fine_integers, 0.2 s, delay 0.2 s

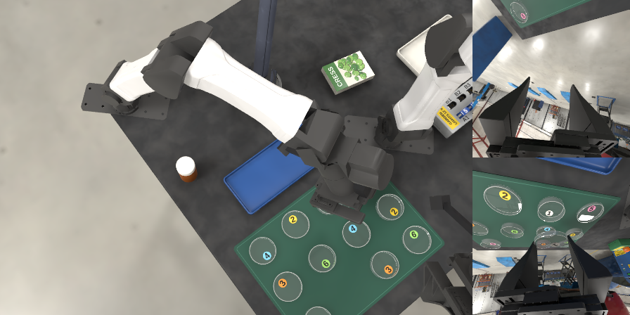R 241 179 80, 21 45 -87, -92 39 -2, 57. L 406 339 217, 61 -7 -79, -15 97 -20, 75. Camera 472 20 974, -30 -5 -95, -14 99 -1
24092,17948,8045,-14869,22243,3705,5729,40601,33898,21738,-2761,24713,-1906,7500

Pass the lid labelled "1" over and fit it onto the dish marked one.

24211,18289,6507,-15103,22257,3463,5550,40681,34255,21925,-2571,24620,-1639,7500
